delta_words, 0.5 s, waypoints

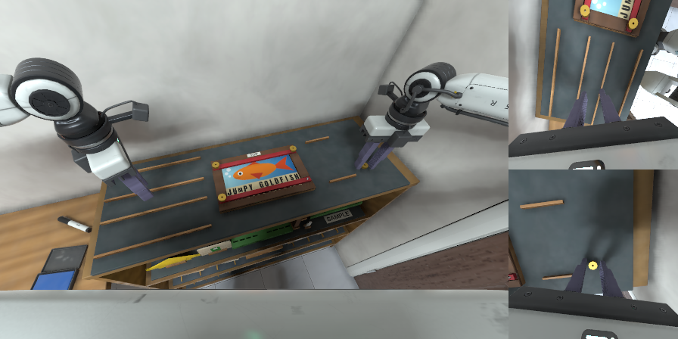R 338 460 351, 0 100 0, 100 0 2, 31. L -267 400 230, 0 100 0, 61 0 -79, 30. Base. Head 0 54. Camera 487, 0 81 58, 100 0 0

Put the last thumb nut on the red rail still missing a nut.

R up 6 close 31 L right 3 ccw 3 B500500500 E499500
